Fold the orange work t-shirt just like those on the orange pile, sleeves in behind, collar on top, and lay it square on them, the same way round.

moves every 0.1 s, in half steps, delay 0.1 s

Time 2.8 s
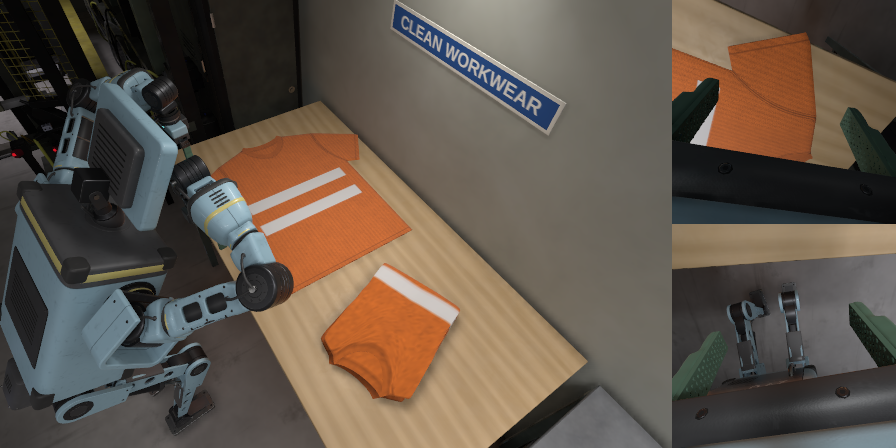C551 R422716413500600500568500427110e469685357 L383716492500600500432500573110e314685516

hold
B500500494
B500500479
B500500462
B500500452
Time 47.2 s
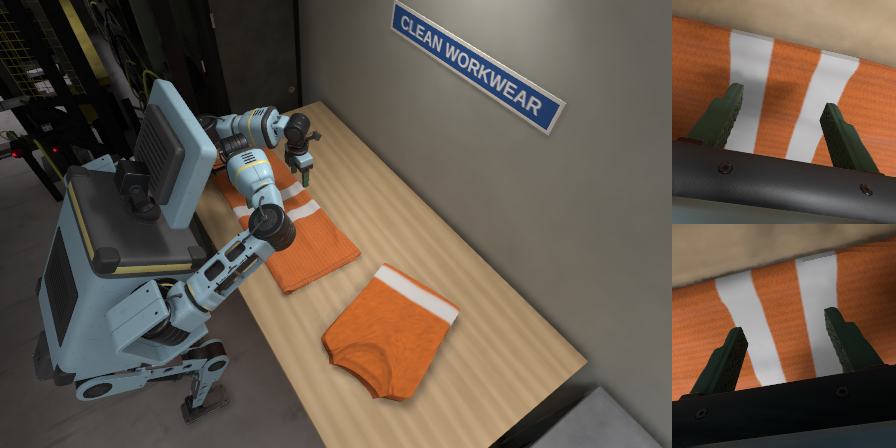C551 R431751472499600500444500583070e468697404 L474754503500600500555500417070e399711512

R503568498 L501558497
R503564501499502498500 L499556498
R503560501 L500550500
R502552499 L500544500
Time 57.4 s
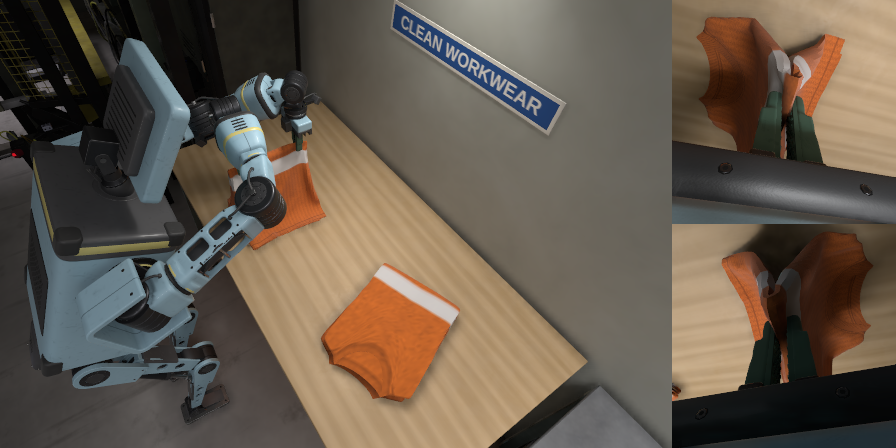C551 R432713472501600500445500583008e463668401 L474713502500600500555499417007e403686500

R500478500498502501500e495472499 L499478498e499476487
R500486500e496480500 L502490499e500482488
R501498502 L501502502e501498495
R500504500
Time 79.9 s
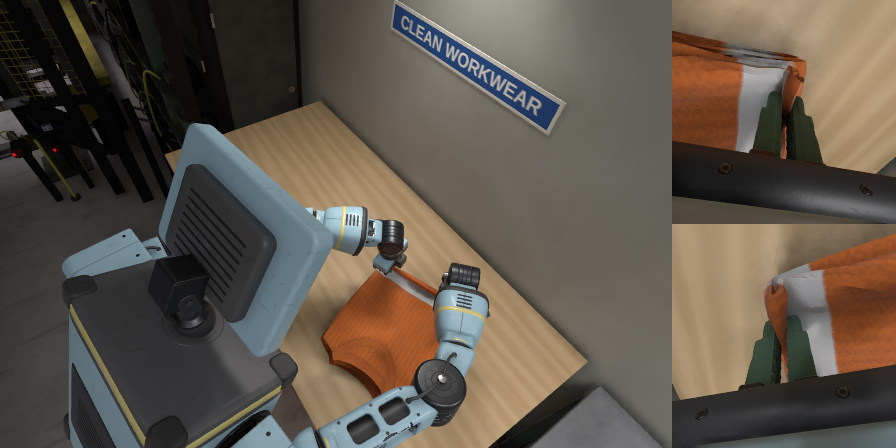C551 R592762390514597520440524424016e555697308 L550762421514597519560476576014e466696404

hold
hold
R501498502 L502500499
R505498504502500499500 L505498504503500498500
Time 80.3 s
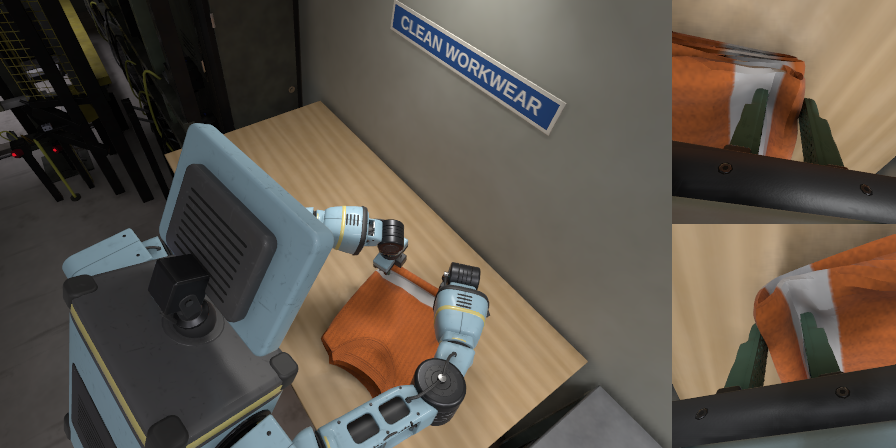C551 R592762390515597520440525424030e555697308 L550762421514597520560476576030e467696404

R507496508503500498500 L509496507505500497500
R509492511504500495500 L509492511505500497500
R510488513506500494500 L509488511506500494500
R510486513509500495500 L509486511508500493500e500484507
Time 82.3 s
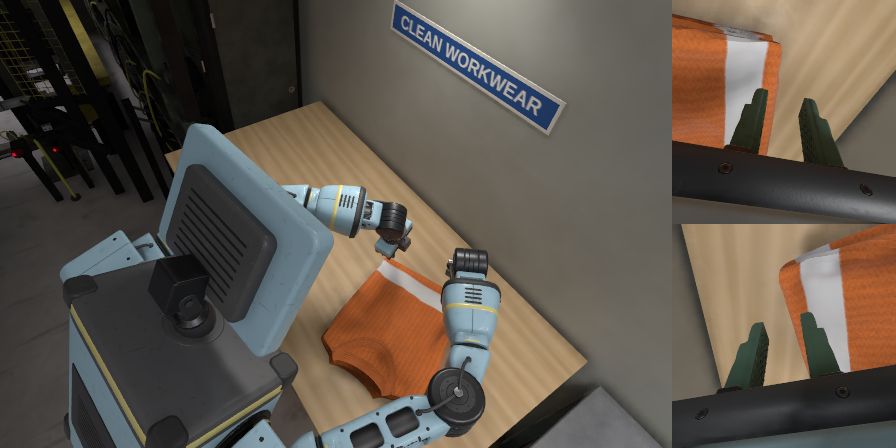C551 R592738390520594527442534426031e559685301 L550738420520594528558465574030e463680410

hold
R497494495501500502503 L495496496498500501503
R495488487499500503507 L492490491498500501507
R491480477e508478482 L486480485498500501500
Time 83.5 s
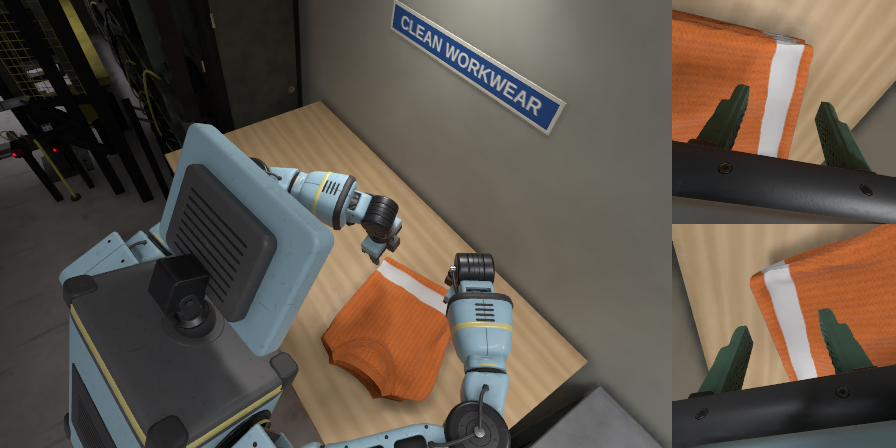C551 R583721371516596522440527424071e563675282 L537721406516596522560472575070e454668417

R474450443494500506509 L461450458494500506510e480462502
R474450443493500504500 L461450458494500506500e483458498
R474448443493500504509 L459450457494500506509e482466501
R475448445496500505500 L460448459493500504500
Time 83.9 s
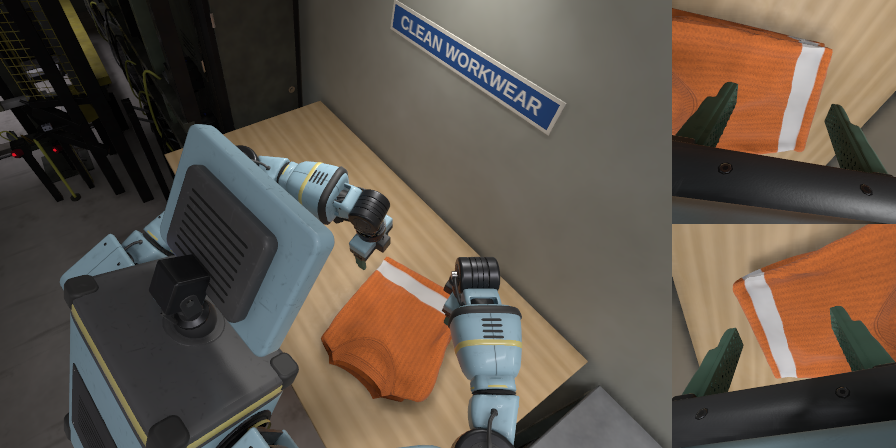C551 R578710358513597518440522423089e562671273 L528710396513598518560478577089e450660417

R476454447494500506508 L461452460496500505508
R477454449 L465454460496500505500
R478456450495500503506 L466458462495500503506
R480460454495500503500 L469462467495500503500
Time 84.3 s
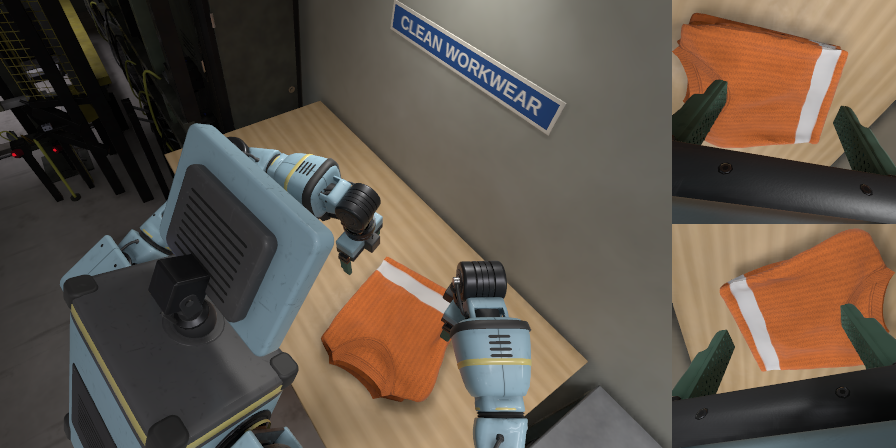C551 R573700347511598515439518423103e562668264 L520700388511598514561482577103e448655417

R479462461496500505505e493482476 L471462471496500505505
R485470467496500505500e492482479 L476468475496500505500
R488476472497500502500e494488482 L480474477
R490480478 L484482484498500501500
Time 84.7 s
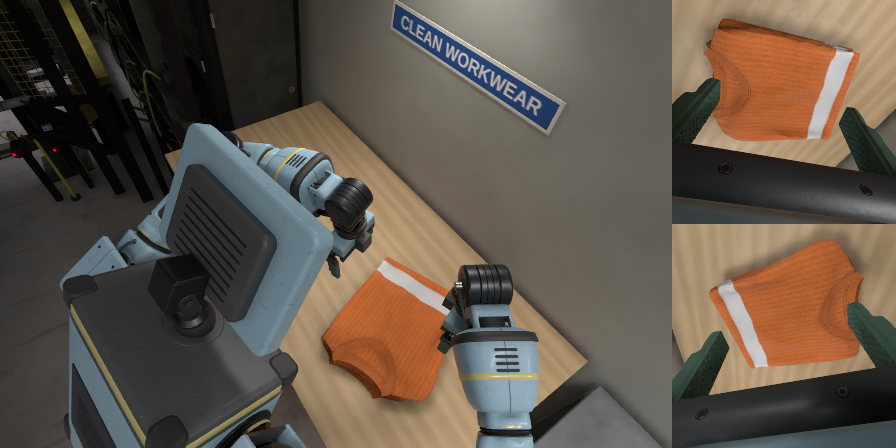C551 R569693339508599512439515422108e560665259 L515693382509599512561485578108e446651416

R493484483498500501500 L488486488
L494494494498500501500
R499498498
L501500502
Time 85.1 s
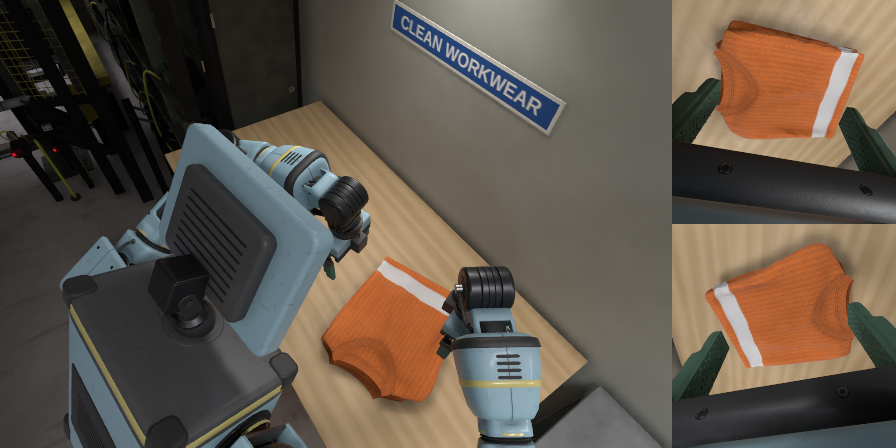C551 R568691337508599511439514422108e560664258 L513691380509599511561486578108e445650416

hold
R500502500
R503510498497500499500
R509520495496500498494
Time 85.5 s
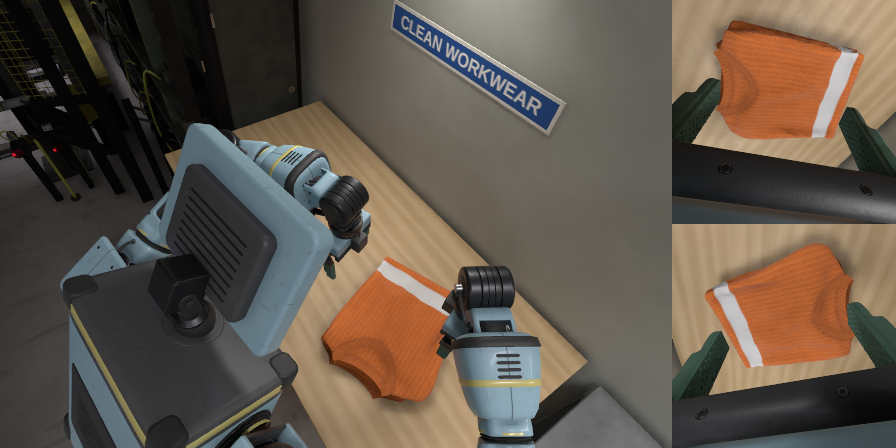C551 R568692337508599511439513422108e560664258 L513691380508599511561486578108e445650416

R513530490495500496500
R518540487494502497493
R523552484491502496500
R524562481489500493490
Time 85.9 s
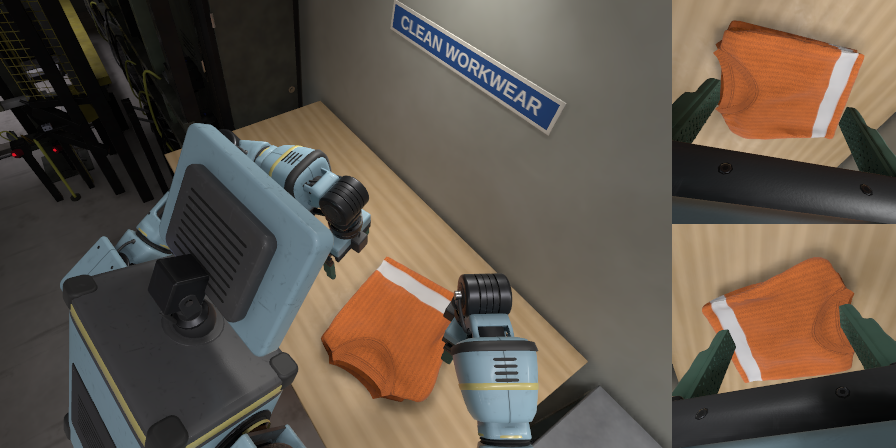C551 R572700334511599506438511422094e561668257 L513691380508599511561486578108e445650416

R526568480488500491500
R526572480488502491489
R524578481486502492500
R525582483485500490488e504518502
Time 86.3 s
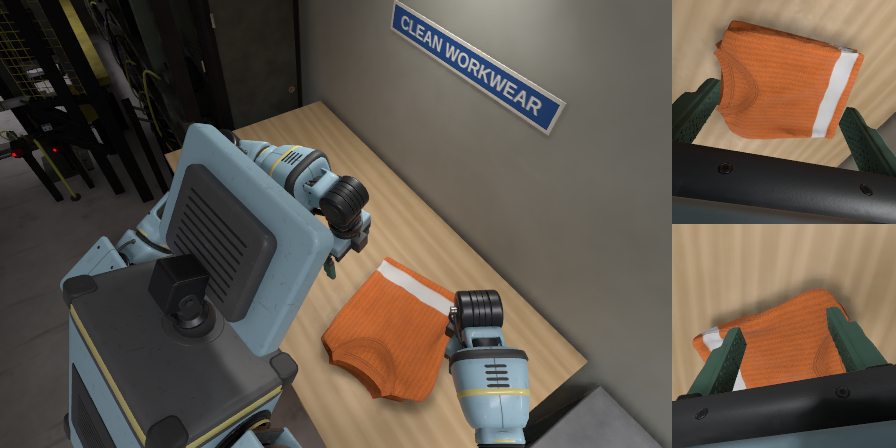C551 R578716330517598496439508421073e562673256 L513691380508599511561486578108e445650416

R521584485484500489500
R517582485484502489489
R512582488483502491500
R509580492485502490500
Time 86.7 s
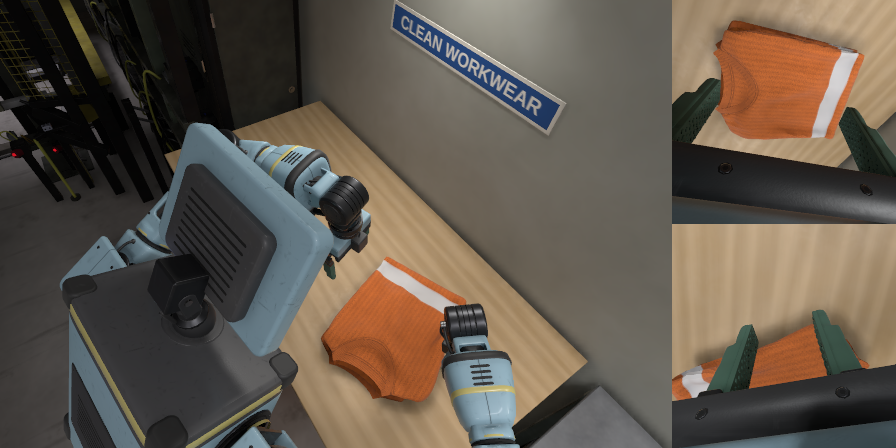C551 R582734327525596484438502421050e563678259 L513691380508599511561486578108e445650416

R505580497491500493500
R500576500496500498500
R498570501
R497566502e502520508
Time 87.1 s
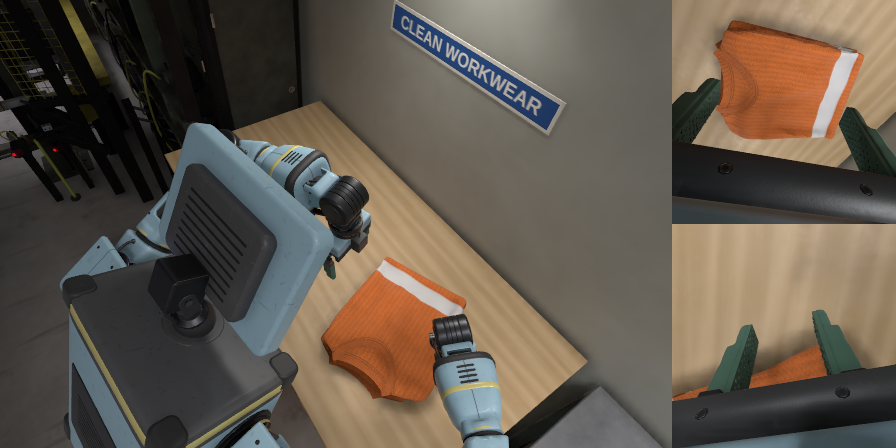C551 R582751327527594479438501421050e564685262 L513691380508599511561486578108e445650416

R495560503e502516511
R496554505
R496544505
R493538504
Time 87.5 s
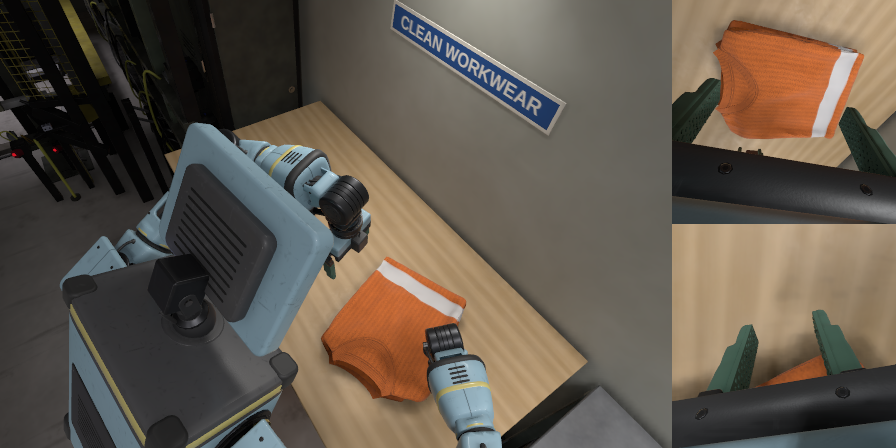C551 R581763327527594479438501422050e564689265 L513691380508599511561486578108e445650416

R495526503
R497520502
R498510501
hold
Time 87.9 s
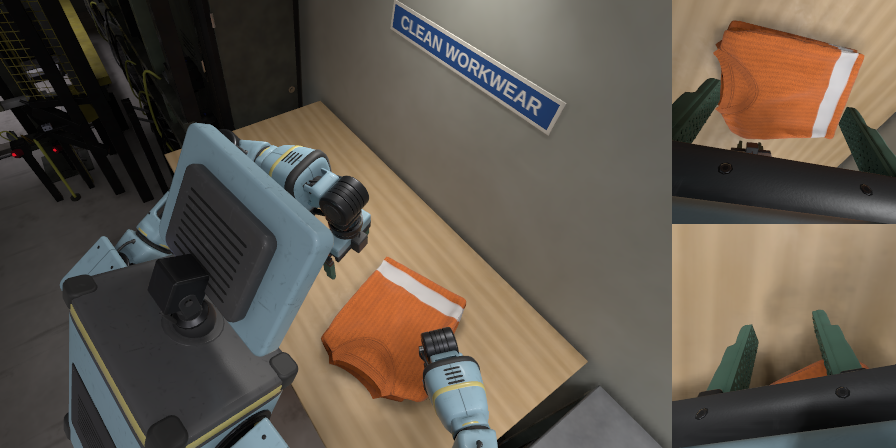C551 R580767328527594479438501421050e564691266 L513691380508599511561486578108e445650416

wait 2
R498500501
R496500505
R492500507
R491500505
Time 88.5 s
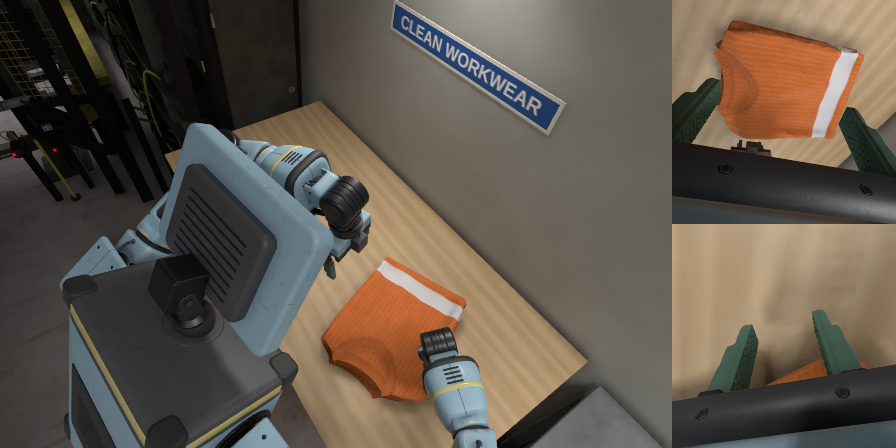C551 R580767328527594479438501421050e564691266 L513691380508599511561486578108e445650416

R491502505
R492502507
R491502508
R490502506
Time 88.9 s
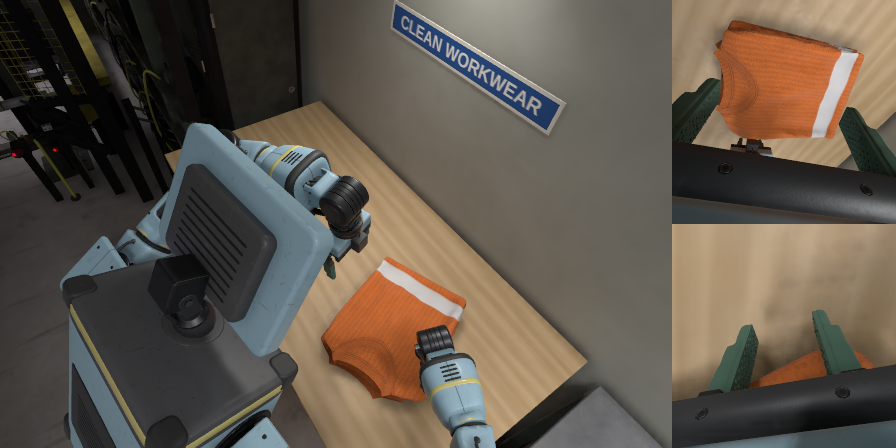C551 R578768330527594479438501421050e564691268 L513691380508599511561486578108e445650416

R490502506
R492502507
R492502507
R491500508
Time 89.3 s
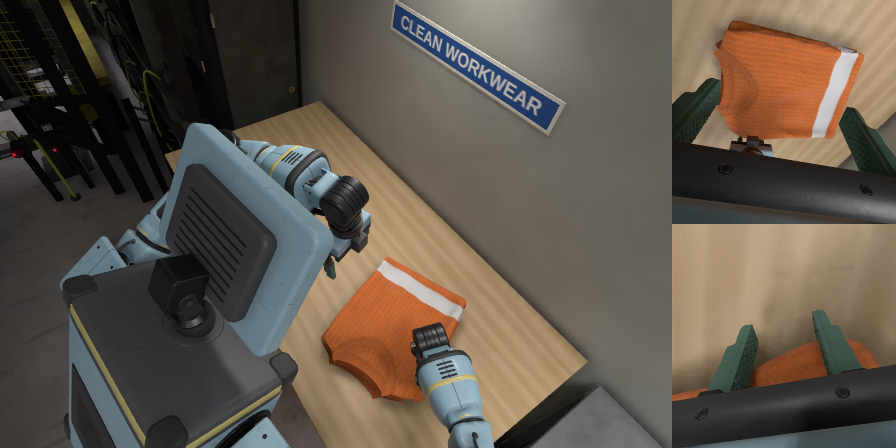C551 R576768331527594479438501421050e564692269 L513691380508599511561486578108e445650416

R491500508
R491502508
R491502505
R491502505502498499500
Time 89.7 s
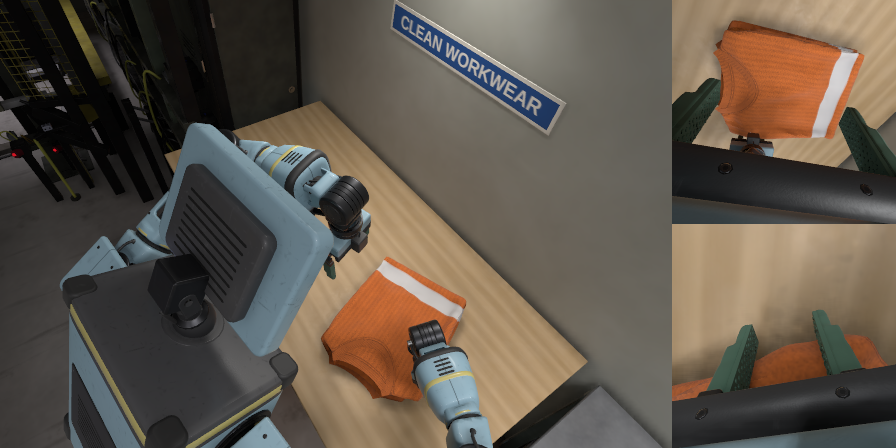C551 R574769333527594479438501421050e564692271 L513691380508599511561486578108e445650416

R491502508
R491502508500500500500
R492500507
R493500504
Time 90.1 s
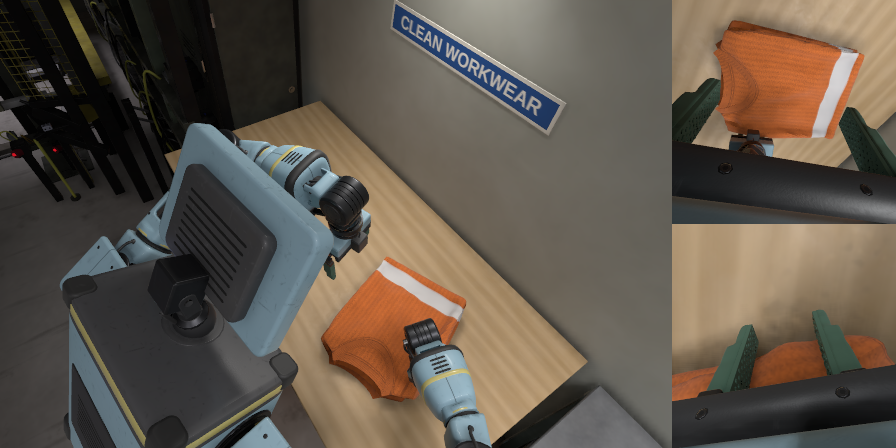C551 R572769334528594480439501421050e564692272 L513691380508599511561486578108e445650416

R493500504
R495502503
hold
R498500501
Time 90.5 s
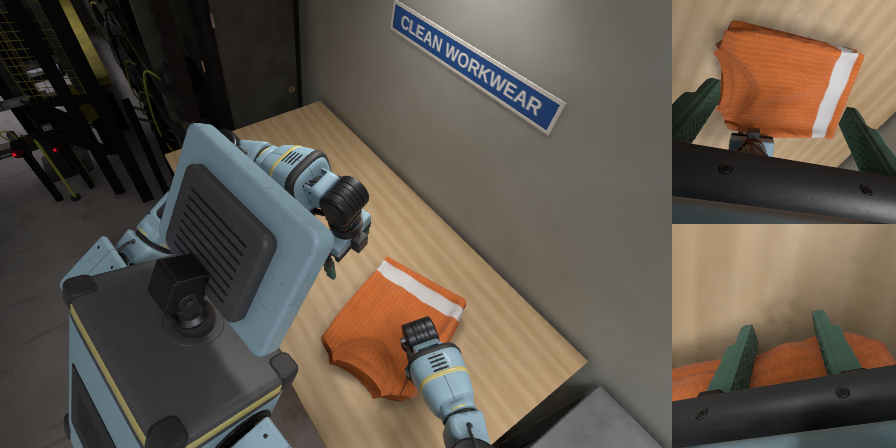C551 R571769335528594480439501421050e564693273 L513691380508599511561486578108e445650416

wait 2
R502500499
R507500496
R512500493
R515500489
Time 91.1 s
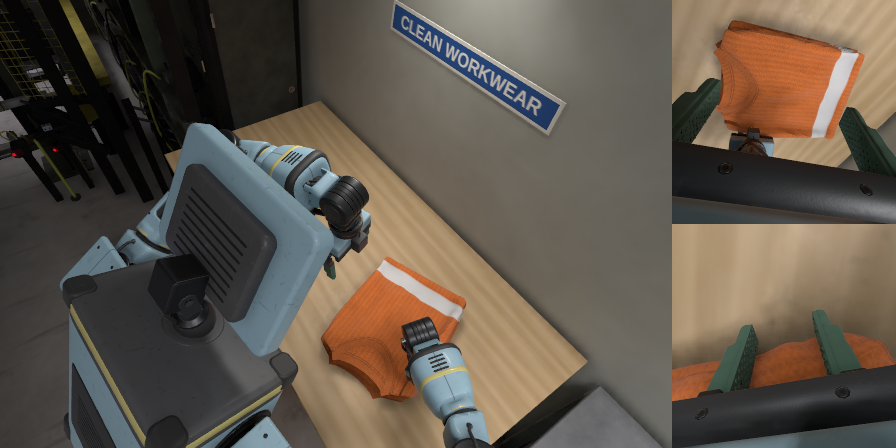C551 R571769334528594480439501421050e564692272 L513691380508599511561486578108e445650416

R518500487
R520498486
R520498486
R520498486
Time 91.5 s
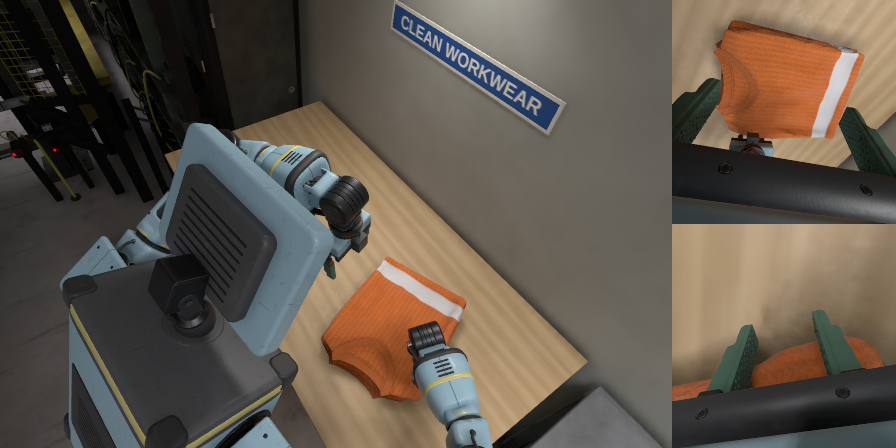C551 R575769331528594480439501421050e564692269 L513691380508599511561486578108e445650416

R520498486
R518496487500500500505
R514492487e500488488
R510484489500500500507
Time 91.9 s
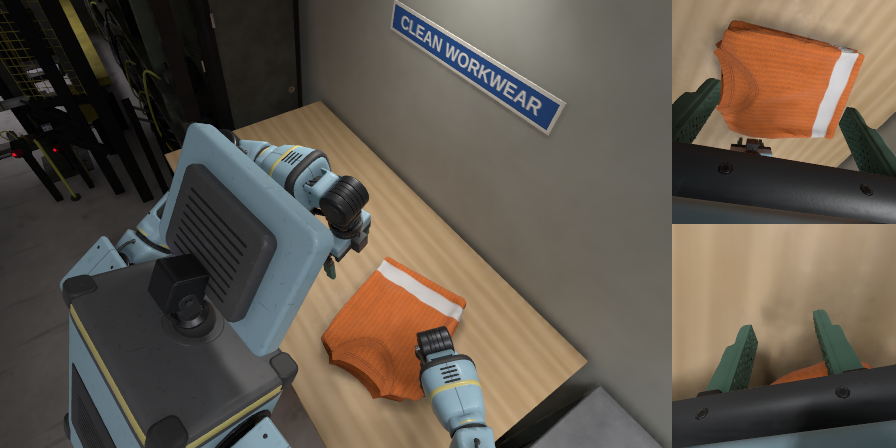C551 R579768329528594480439501421055e564691266 L513691380508599511561486578108e445650416

R510468489
R510448489500500500508
R508432490
R507420491500502500507
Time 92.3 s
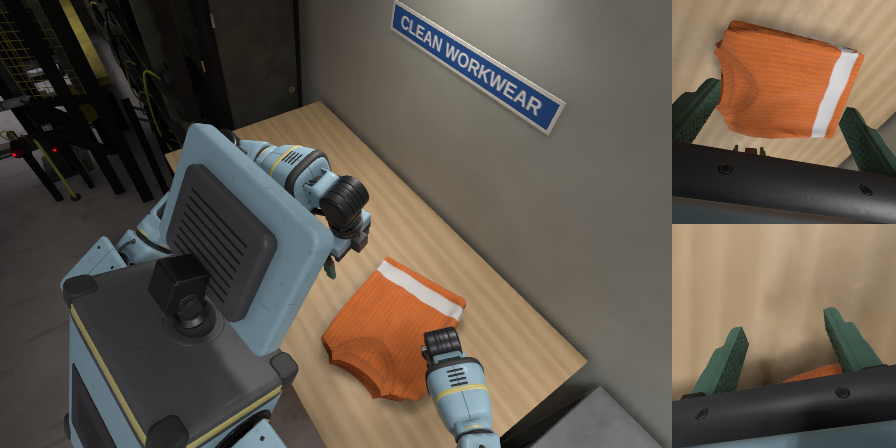C551 R581759326528594480439501421070e564687262 L513691380508599511561486578108e445650416

R506416494
R504416495500500500506
R500418500504500502500
R495422503510498508507e494468482
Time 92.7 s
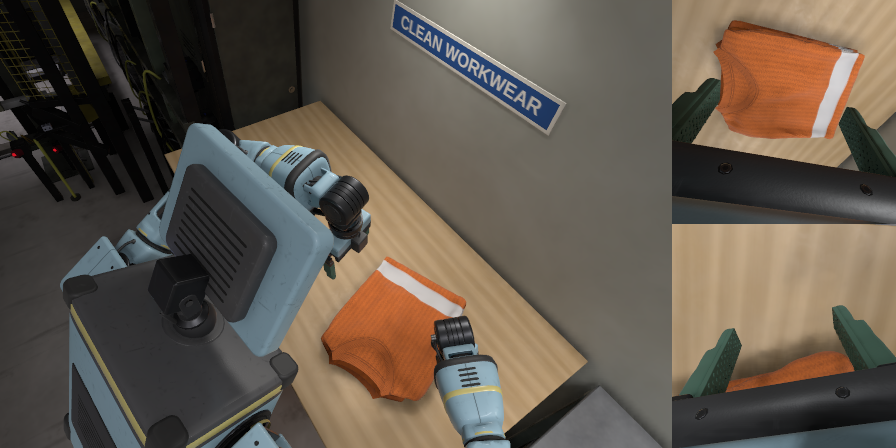C551 R583741325528594481438502421083e563680258 L513691380508599511561486578108e445650416

R489424504515498510500
R485424506515500510505
R480426509515500510500
R477428509515498510505
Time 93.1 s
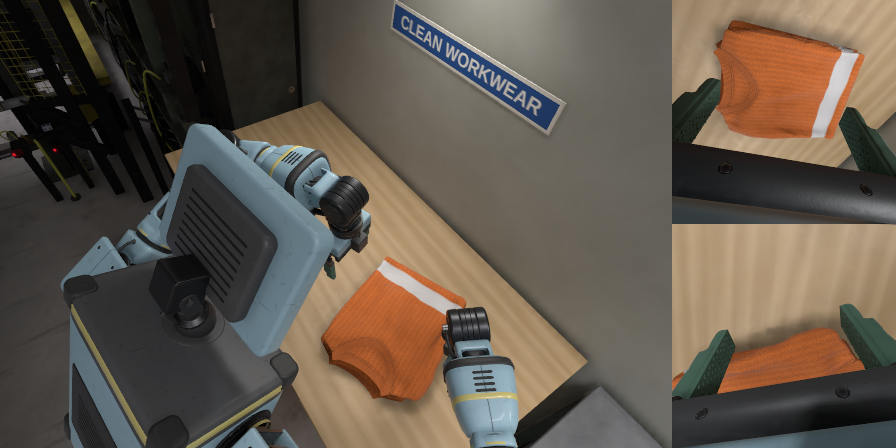C551 R580724326521597491439506421095e562675254 L513691380508599511561486578108e445650416

R476430510514498508500
R474432511512500509504
R474434511512500509500e495476499
R474438511511498507504e494474497
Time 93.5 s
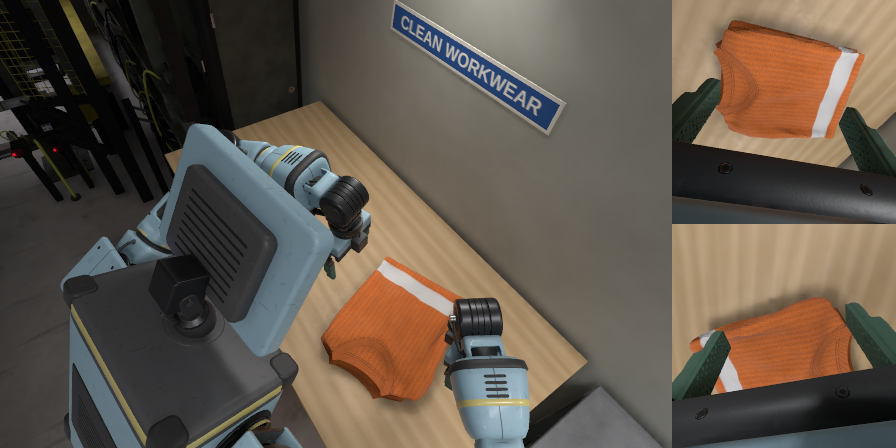C551 R574709328514599501439510422104e561671252 L513691380508599511561486578108e445650416

R476444510510498506500
R477452509509500507500
R480458509507500505500
R483466507505500504500
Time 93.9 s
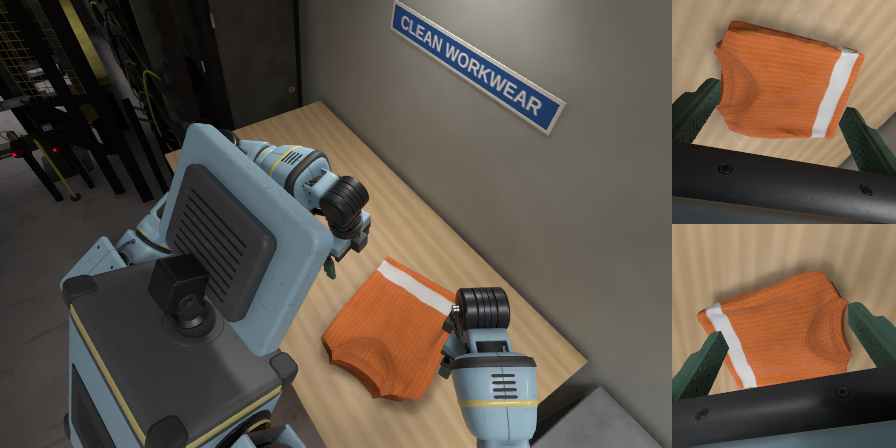C551 R569697331510599509439513422108e560667252 L513691380508599511561486578108e445650416

R489478504504500502500
R495490503
hold
hold
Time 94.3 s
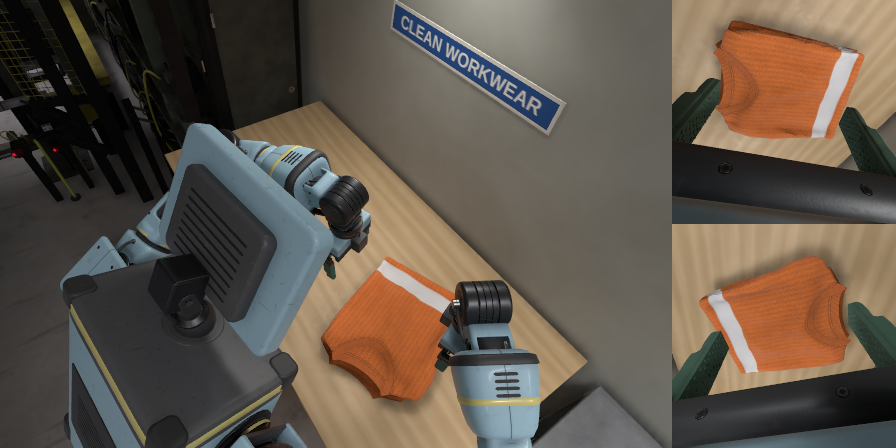C551 R567693331509599511439514422108e560666253 L513691380508599511561486578108e445650416

hold
hold
hold
hold
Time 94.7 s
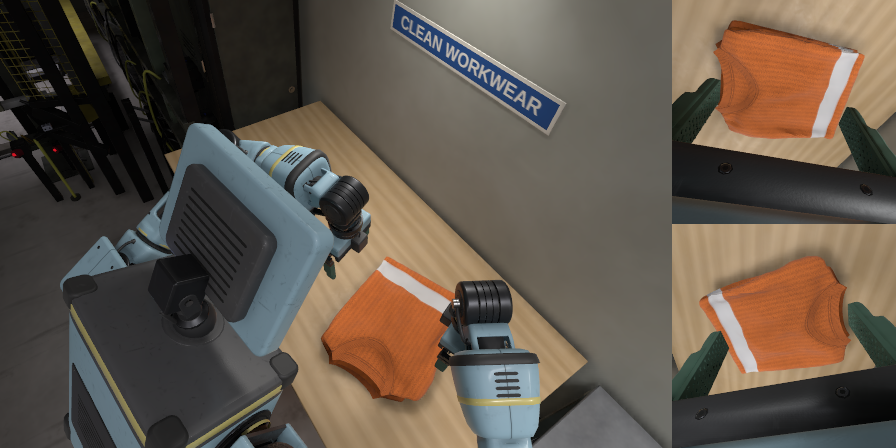C551 R567693331509599511439514422108e560666253 L513691380508599511561486578108e445650416

hold
hold
hold
hold
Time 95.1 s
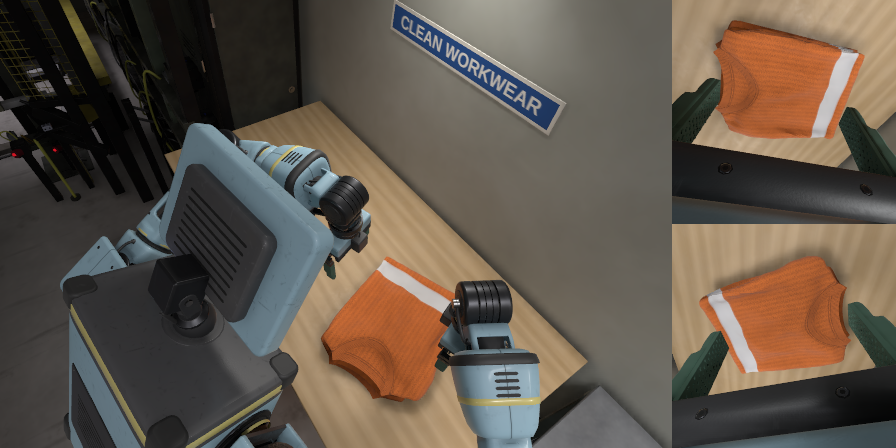C551 R567693331509599511439514422108e560666253 L513691380508599511561486578108e445650416

done
